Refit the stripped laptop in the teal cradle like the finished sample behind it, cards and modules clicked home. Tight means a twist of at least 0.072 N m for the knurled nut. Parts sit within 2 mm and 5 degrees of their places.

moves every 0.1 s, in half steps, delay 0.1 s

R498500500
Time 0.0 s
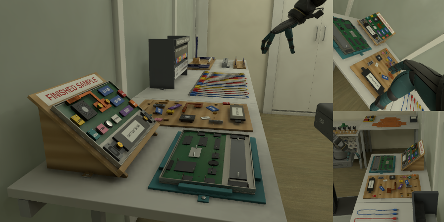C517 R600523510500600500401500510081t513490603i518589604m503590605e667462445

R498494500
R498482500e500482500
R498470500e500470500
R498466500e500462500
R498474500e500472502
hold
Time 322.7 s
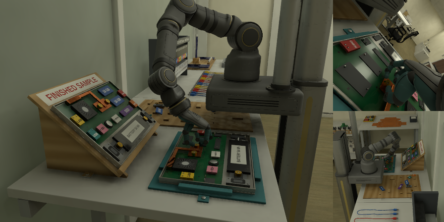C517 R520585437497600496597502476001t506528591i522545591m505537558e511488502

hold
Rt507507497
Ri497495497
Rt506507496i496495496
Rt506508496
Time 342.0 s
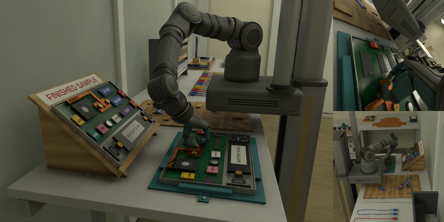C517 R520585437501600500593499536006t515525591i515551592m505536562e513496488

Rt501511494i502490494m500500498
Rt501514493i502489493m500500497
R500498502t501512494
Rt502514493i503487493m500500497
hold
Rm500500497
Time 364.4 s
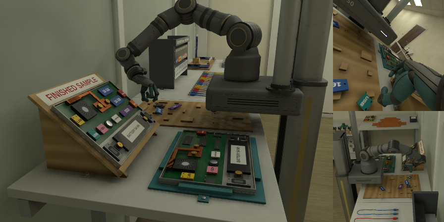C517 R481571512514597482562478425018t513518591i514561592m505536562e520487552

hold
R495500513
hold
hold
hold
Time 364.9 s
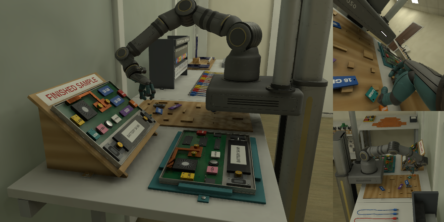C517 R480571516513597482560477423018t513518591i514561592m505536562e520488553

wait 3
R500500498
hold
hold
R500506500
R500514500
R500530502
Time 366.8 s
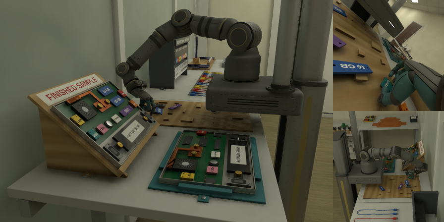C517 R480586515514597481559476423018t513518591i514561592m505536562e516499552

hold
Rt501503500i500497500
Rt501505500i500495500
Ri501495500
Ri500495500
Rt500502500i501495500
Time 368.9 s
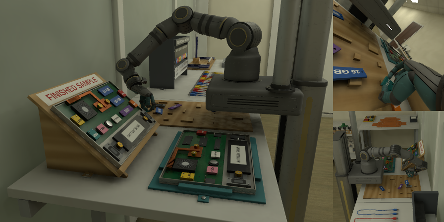C517 R481579513514597481558477422011t514522591i515554592m506537553e518493553

R538436403509520505500
R549448374511526505500
R560460349515530504500
R566466332515534504500
R569472323517536504500
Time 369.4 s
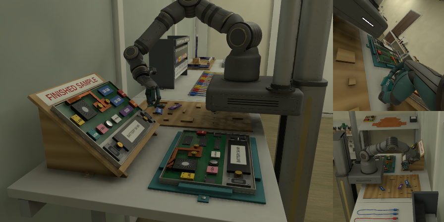C517 R489569490508599487545485412011t514522591i515554592m506538553e523477548

R571474319517538504500
R570480317517540504500
R570486317517540504500
R570492317516540502500
R570498315516538502500
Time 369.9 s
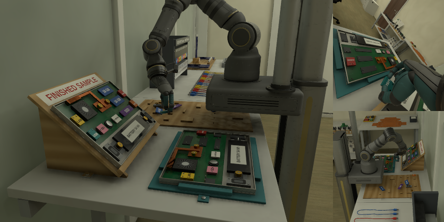C517 R501566456504600498522497402011t514522591i515554592m506538553e523467529

R570502315516538500500
R568508313516538500500
R568512313516538500500
R568516313516538498500
R565518320514538498500t502510495
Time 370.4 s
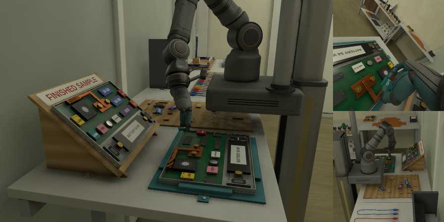C517 R514568422506599509498510400011t514522591i515554592m506538553e529464496

R562520330514534498500
R553526355512528501500
R544532385510522501500
R529544420506516501500
R517552452
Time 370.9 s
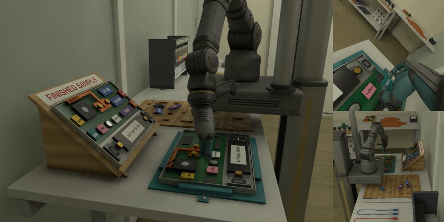C517 R524574396510598516479518404011t516522591i515554592m506538553e544473470

R508552477
R503544490500502500500
R500528498
R500514500
hold
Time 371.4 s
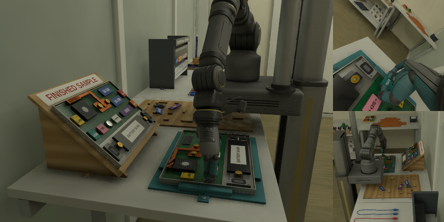C517 R525582393510598517477519404011t516522591i515554592m506538553e545479466

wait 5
R498498504
hold
hold
hold
R498498502500500502500
R498500502501496508500
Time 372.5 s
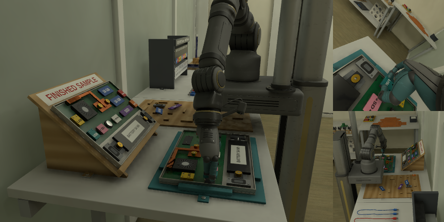C517 R525582393510598517477519404011t516522591i515554592m506538553e545479466

R500502502502492516500
hold
R500500500501494510500
R498504502
R498508502
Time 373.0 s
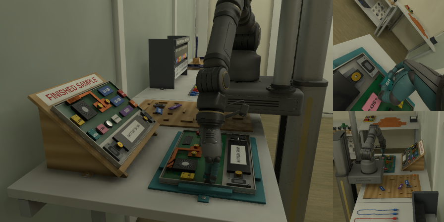C517 R524582393503598518479518404011t516522591i515554592m506538553e548479464

R500512502
R500512502
R500512502
R498512502
hold
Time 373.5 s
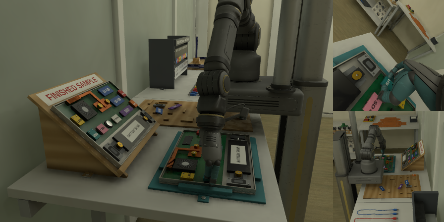C517 R524584393502598518480518404011t516522591i515554592m506538553e547480464

R500498502
hold
hold
R498498502
hold
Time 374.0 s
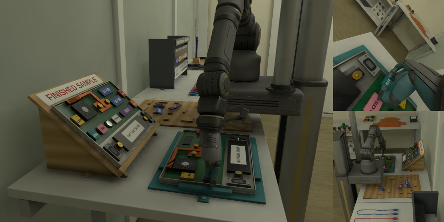C517 R524585393502598518480518404011t516522591i515554592m506538553e547480464

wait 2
Rt500508497i501492497
Rt500503499i500497499
Rt500499500i500501500
Rt500498500
Rt500498500i500503500
Rt500497500i500503500
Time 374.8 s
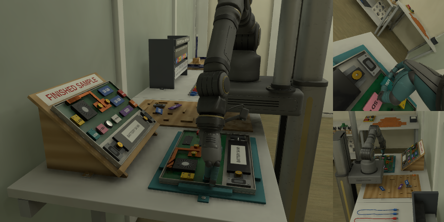C517 R524585393502598518480518404013t516521591i515555592m506538553e547480464

Ri500503500
Rt500499500i500503500
hold
R498496504494500501500
R494494505490500501500i499501500
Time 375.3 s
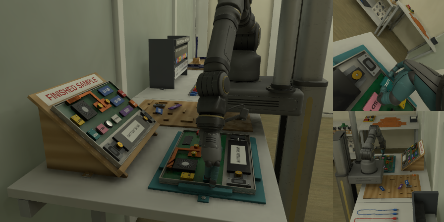C517 R524584393502598518480518404017t515519591i515559592m506538553e547480464

R491490507480500502500i499501500m500500501
R487486509474500503500t499501500m500499505
R487486509474500503500i500499500m500498506
R491486509478500502500i500499500m500499506
R494490505484500502500m500500505
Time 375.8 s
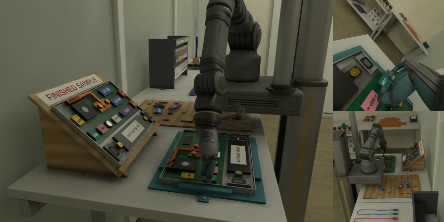C517 R522583394500600504480504402015t515519591i514559592m506536559e540477470

hold
hold
hold
R498498502
hold
Rt500503499i500497500
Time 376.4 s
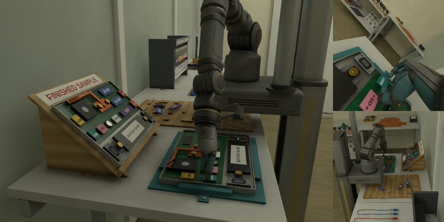C517 R522582393500600500480500402015t515520591i514559592m506536562e537477471

Rt500505499i500495500
Ri501495500
Rt500503500i501495500
Rt500502500i501495500
Rt500502500i500495500
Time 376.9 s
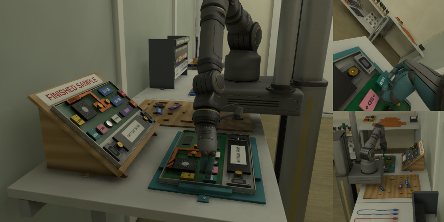C517 R522582394500600500480500402006t515525591i515552592m506536562e537477471

Rt500502500i500495500
R498502502t500503500i500495500
R498506502t500503500i501495500
R498510502t500504500i501495499
R500512502t500504500
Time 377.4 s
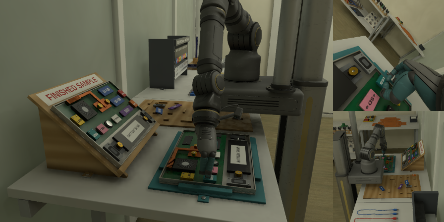C517 R522583394500600500480500402000t515529591i516544592m506536562e537478471

R500514502t500504500
R500516502t500504500i500499500
R498516502t500504500
R498520502t500504500
R498524502t500504500
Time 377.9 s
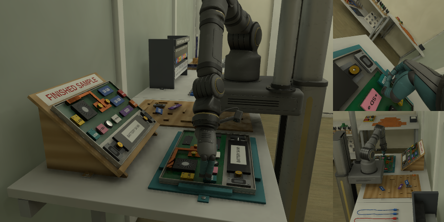C517 R522584393500600499479499402000t515533590i516542591m506536562e536479471

R498528502
R498530502
hold
Rt500498501i499502502
Rt500503498i500497499
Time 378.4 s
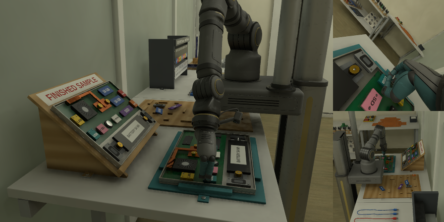C517 R522585393500600499479499402000t515533589i516542590m506536562e536480470

Rt501508496i501493497m500500498
Rt502513494i502491495m500500497
Rt502513495
Rm500500497
hold
Rm500500497
hold
Rm500500497
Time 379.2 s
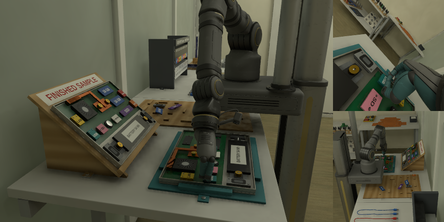C517 R522585393500600498479498402000t515533588i517541588m506536556e536480470

R501520506t502511496i502492497
R501512506t501503500i500501501m500500502
R501504506t500492503i498513503m500500504
R501496506t499487503i497519503
R502486504t499485504i497521504
R502482504t499485504i497518503m499500505
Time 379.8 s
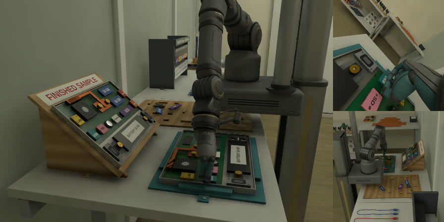C517 R522585393500600499479499402006t514526589i515553590m506536558e536479471

R500472504t500489501i499509501
R500458504t500497500i500499500
R498446502t500502499
R498438500
R500440502i500498500
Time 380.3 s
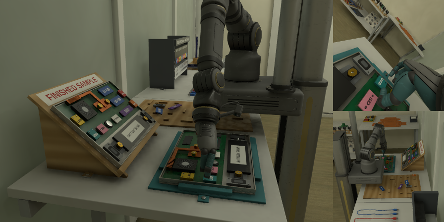C517 R522578394500600500480500402020t514516591i514562592m505536563e539474473

R500450502
R500464502
hold
hold
hold
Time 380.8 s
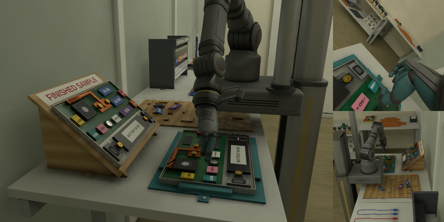C517 R522571394500600500480500402018t514518590i514561592m505536563e541470475

hold
hold
R496498504
R485500512502500500500
R468504524504500500500
R446508540508500499500
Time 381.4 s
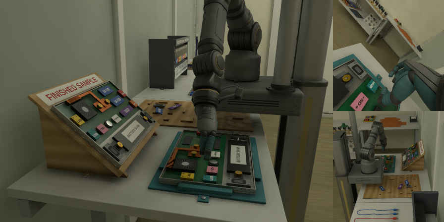C517 R521571395500600501480501402018t514518590i514561592m505536563e540470475

R424512561510500499500
R406514581512500499500
R390516601512500499500
R380516620514500496500e435506567
R372516639511500495500e432508580
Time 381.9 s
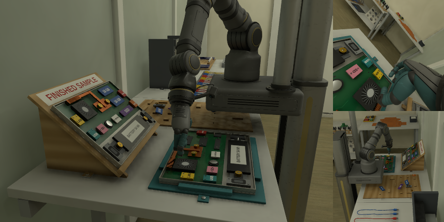C517 R503573410501600508480508402018t514518590i514561592m505536563e530471484

R372514657511500493500e434508594
R376510673509498493500e438508609
R384506686505498493500e445508623
R393502695501496494500
R405496702497496494500
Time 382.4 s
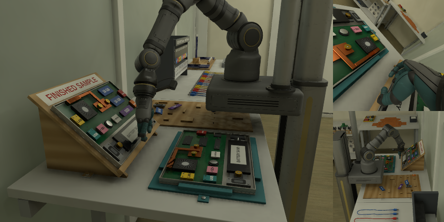C517 R481576442505599513481514403018t514518590i514561592m505536563e519472505

R418492702495496494500
R423496712494498499500
R423506716494502501500t498501500i497498502m500500499
R492504501500500498500t497505499i498492500m501500497 B500500500
Rt498511497i499488498m501500497
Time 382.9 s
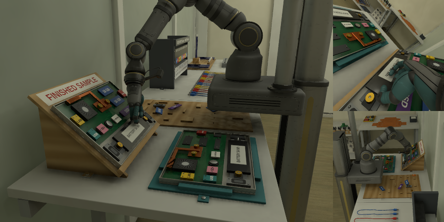C517 R476572458506599510486511402017t517520589i516562589m505537562e518472518

R492504503t498512497i499487498
Rt499509498i500491499m500500497
hold
R494504503t499500501i500500501
R498500502t499495502i499504502m501500497
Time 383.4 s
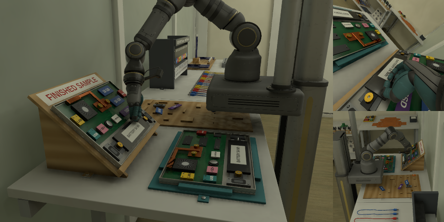C517 R476571458506599510487510401000t516532587i516549587m505537558e518471519

R504494502t499493502i499506503
R514482498t499492502i499507503m500500497
R524472495t499493502i499506503
R531462493t499495502i499505502m500500505
R531462493t499495501i499505501m500500505
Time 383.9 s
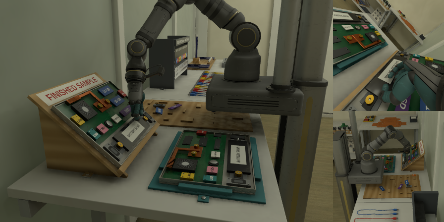C517 R479568457506599510486511402012t515522590i515557591m505537556e521468518

R524470495m500500505
Rm500500503
hold
Rt500499500
hold
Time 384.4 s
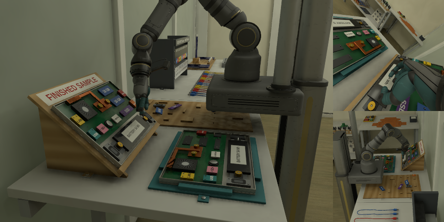C517 R482565456507599510486511402018t514518590i514561592m505537562e523465518

R500498502
R504494502
R508490501
R510488499
R513486507
R517488524
R524488556498500502500
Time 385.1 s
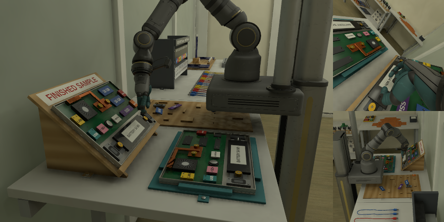C517 R483563456507599510486511402018t514518590i514561592m505537562e526463519

R531488595496500502500
R531490631492500503500
R518496663492500505500
R493506678490500505500
R459518678490500505500
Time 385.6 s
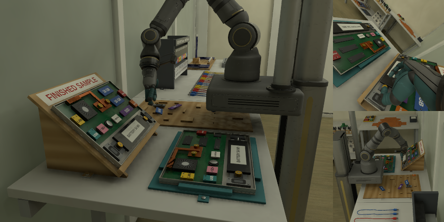C517 R488561477504600507485507401018t514518590i514561592m505537562e534459535

R427530663490500505500
R401538642490500505500
R398540614
R410536582496500504500
R433528552498500502500
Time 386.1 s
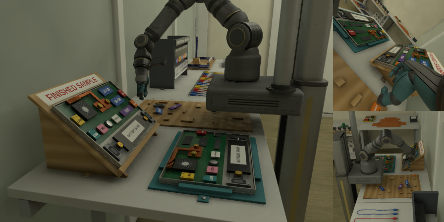C517 R473567504501600500485501401018t514518590i514561592m505537562e529470549

hold
R481508512
hold
hold
hold
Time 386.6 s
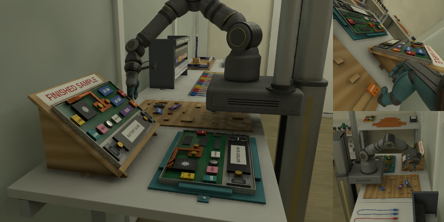C517 R467570509500600500485500401018t514518590i514561592m505537562e527474550

hold
hold
hold
R500500498
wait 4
R500506502
R500514502
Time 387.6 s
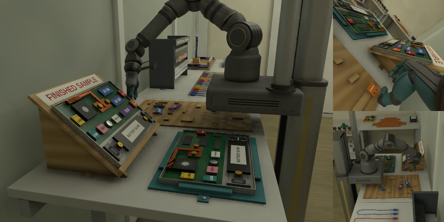C517 R467570509500600500485500401018t514518590i514561592m505537562e527474550

R500530502
R500544502
R500554502
R500558504
R500554504
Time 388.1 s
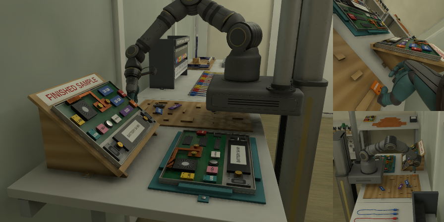C517 R467578509500600500485500401018t514518590i514561592m505537562e524479551

R500550502
R500540500
R502530500
R502518500
hold
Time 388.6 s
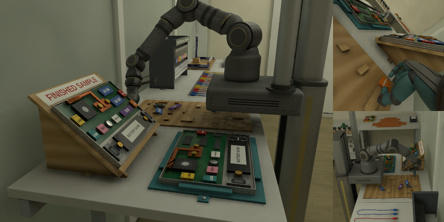C517 R467585509500600500485500401018t514518590i514561592m505537562e521484552

hold
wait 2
Rt501505500i501495500
hold
Rt500504500i500495500
Rt500502500i500495500
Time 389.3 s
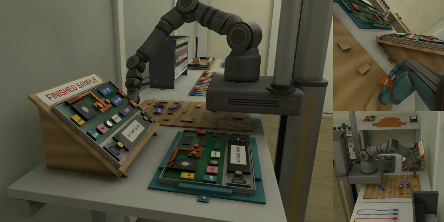C517 R467586509500600500485500401012t515522590i515556592m505537562e521485552

Ri501495500
Rt500499500i501498499
Rt500503498i501496497m500500498
Rt501508497i501493496m500500497
hold
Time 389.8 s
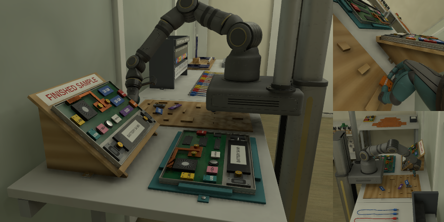C517 R467586509500600500485500401011t514522590i515554591m505537561e521484552

Rt501509496i502490496m500500497
hold
Ri501490496m500500497
hold
hold
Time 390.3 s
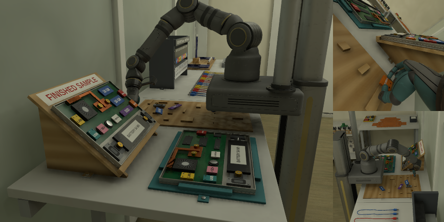C517 R467586509500600500485500401010t515523591i515555592m505537557e521484552

R498492502m500500498
R498482502
R500464502
R500446500m500501498
R500434500
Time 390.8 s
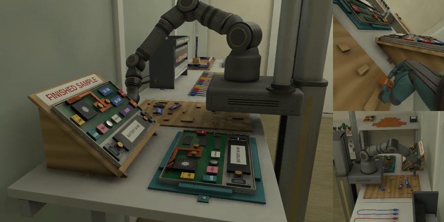C517 R467583509500600500485500401010t515523591i514555592m505537554e523482552

R500430500
R500440500
R500454502
R502472500
R500484500
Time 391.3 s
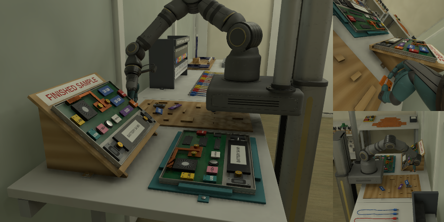C517 R467572509500600500485500401011t515523591i514555592m505538553e526475550

hold
hold
hold
hold
B497499500
B487494500
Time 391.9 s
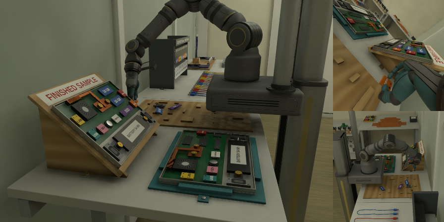C517 R467570509500600500485500401011t515523591i514555592m505538553e527475550

B473488500
B459483500
B450479499
B445477499
B445476500
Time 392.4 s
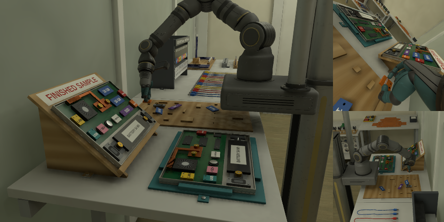C517 R486570513500600500485500401011t515523591i514555592m505538553e549475554

B448478500
B457482500
B469487499
B483493500
hold
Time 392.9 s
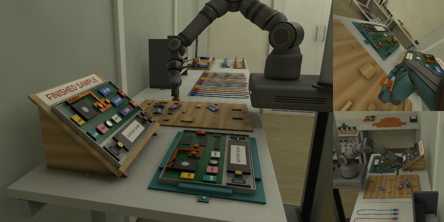C517 R510570517500600500485500401011t515523591i514555592m505538553e570475558

hold
hold
hold
R502498500
R507500489
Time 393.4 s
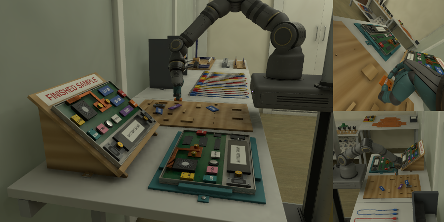C517 R510570517500600500485500401011t515523591i514555592m505538553e570475557

R514502476500502500500
R527502449500504498500
R542504421
R560506389498506496500
R575508363498508496500
